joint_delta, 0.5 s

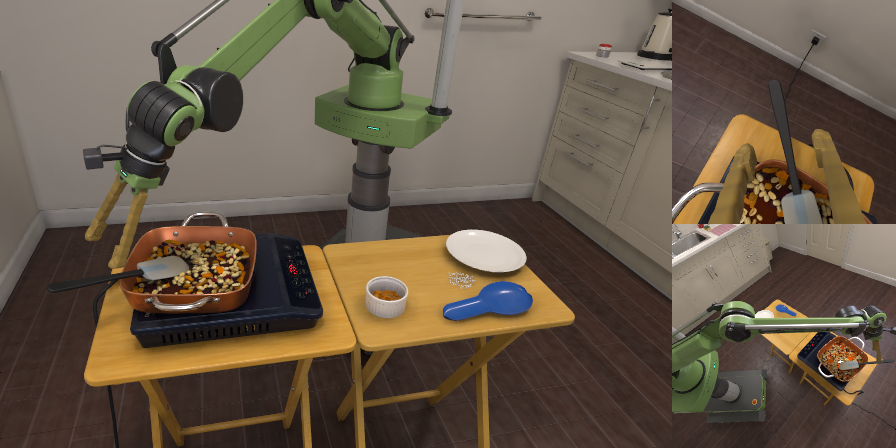R joints -8 67 108 -22 73 -163, 1120 52 207, 32 -32 -89, -16 -95 29, 61. Torso joints 232. Camera 1526 728 667, -76 -43 -49, -52 85 5

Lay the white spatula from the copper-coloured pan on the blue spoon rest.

R512561500504497488478
